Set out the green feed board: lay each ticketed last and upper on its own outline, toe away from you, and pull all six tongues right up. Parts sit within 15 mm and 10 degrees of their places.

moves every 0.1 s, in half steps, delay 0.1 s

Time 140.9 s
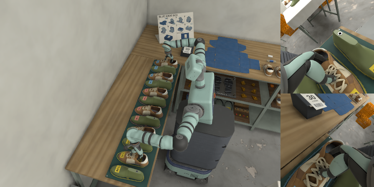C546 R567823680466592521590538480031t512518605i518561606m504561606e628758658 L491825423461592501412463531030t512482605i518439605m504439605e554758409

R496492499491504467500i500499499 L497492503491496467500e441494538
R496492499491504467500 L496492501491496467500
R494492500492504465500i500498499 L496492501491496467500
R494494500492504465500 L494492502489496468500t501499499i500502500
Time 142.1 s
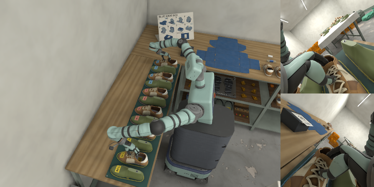C546 R565820679526596505593476471033t512517604i518563606m504562606e592756654 L489821424521596482406525525033t512483604i518437606m504438606e526757433

Rt502517496i499487497m500492497 Li500506499m500503499
R504502501t502513498i500491498m500495498 L503502497t501500500i500504499m500501499
R504500501t501501500i500498499m500500499 L505500496499502498500t501502500i500501499m500499499
R509484497501498504500t500491502i500503500m500503500 L509482497502502506500t501503500i500499500m500498500
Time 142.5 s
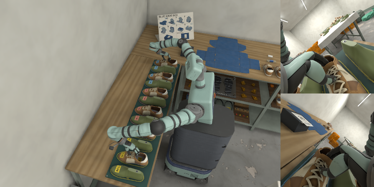C546 R565820679526596505593476471025t513523603i517561605m503560605e592756654 L490821424520596482406524525032t512483605i518438606m504438606e526757433

R515464495504498511500t500489502i500503500m500504500 L515462495505502513500i500498500m500498500
R518448496505498521500t500491501 L517442494507502521500
R516442497506496530500t500496500 L515434495510504528500
R514454497506496534500t500499500 L514446497513504531500
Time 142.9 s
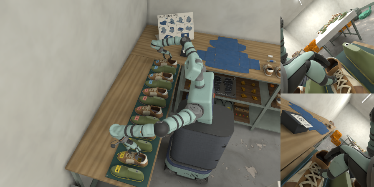C546 R566815679520598507594483472034t513516604i518563605m503563605e601752655 L491816424513598484405517526036t513485605i518437606m504436606e533752426

R512470498504498535500 L513468495515502531500
R512484498502498535500 L513484493517502530500
R514494497499498534500 L514494493519502529500
R518496496499500534500 L514498493519502529500
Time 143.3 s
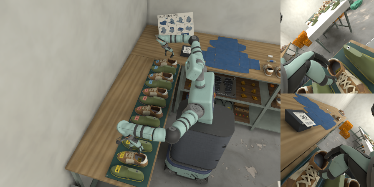C546 R568807679493599511596509474037t513514604i518564605m503564605e618753658 L493807423489599495405491529037t513485605i518436606m504436606e547752415

R518498496499500532500 L515498495516502528500
R514498497498500524500 L513496495514500521500
R508498497500500517500 L509498497509500514500
R502498499 L504500499505500507500
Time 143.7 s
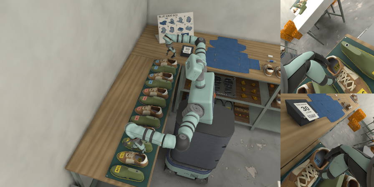C546 R571806678468594511590534474037t513514604i518564605m503565605e632757658 L495806422466594509410465527037t513485605i518436606m504436606e558757407

R502498499499500503500
R502498499
hold
hold
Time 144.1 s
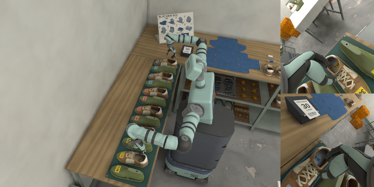C546 R571806678464593511589538474037t513514604i518564605m503565605e634757657 L495807422464593510411462527037t513485605i518436606m504436606e560757406

hold
R508484480499510498500t500494500i500506500m500505500 L518482515500490500500t500505500i500495500m500495500
R513468459499520496500t500489500i500511500m500511500 L534468530499480498500t500511500i500490500m500490500
R518456443499528496500t500484500i500516500m500515500 L547456543501472496500t500515500i500485500m500485500
R521448433498534494500t500483500i500516500m500516500 L556448552502466493500t500517500i500486501m500483500
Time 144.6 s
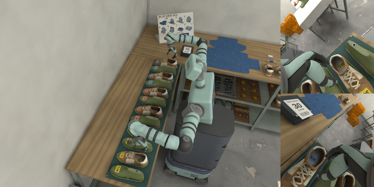C546 R572802672466593514586536465052t513507605i518572606m503572606e636758657 L500802427464593506409463518051t513492605i518429606m504429606e562758406

R520444429496536495500 L558444556500464494500i500489500
R520446429496536495500 L557444554500464494500i500494499
R519448432495536493500 L555448553502466493500
R518452436494532496500 L551452550502468493500
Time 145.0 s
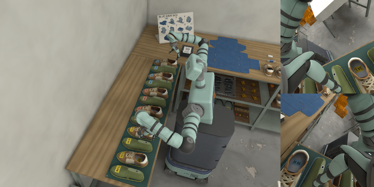C546 R577791657474594521575533443080t513493604i518586605m503585605e638758656 L512791438467594497406467493079t513506604i518416606m504415606e564758405

R514462450495526498500 L541462539502474493500
R511472466497518497500 L530472525502482495500
R506484481 L515484514
hold
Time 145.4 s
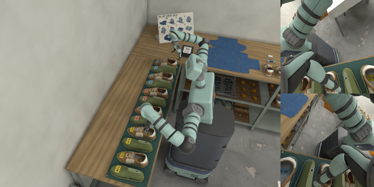C546 R579784648480595522565530430080t513493604i518586605m503585605e639757656 L520784445471595493407470477078t513507604i518418606m504414606e564757405

hold
hold
L504496499
hold
hold
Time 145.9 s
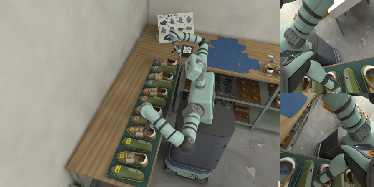C546 R579784647480596522565529430080t513493604i518586605m503585605e638757656 L520784446471596493407470476078t513507604i518418606m504414606e564757405

hold
hold
hold
hold
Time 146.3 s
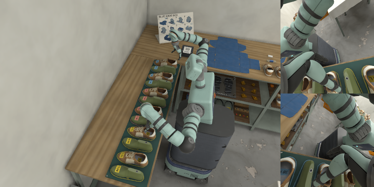C546 R579784647480596522565529430080t513493604i518586605m503585605e638757656 L520784446471596493407470476078t513507604i518418606m504414606e564757405

hold
hold
hold
hold
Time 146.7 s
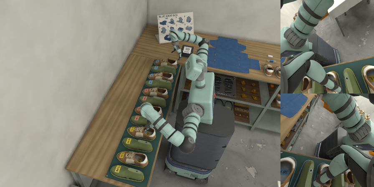C546 R579784647480596522565529430080t513493604i518586605m503585605e638757656 L520784446471596493407470476078t513507604i518418606m504414606e564757405

done
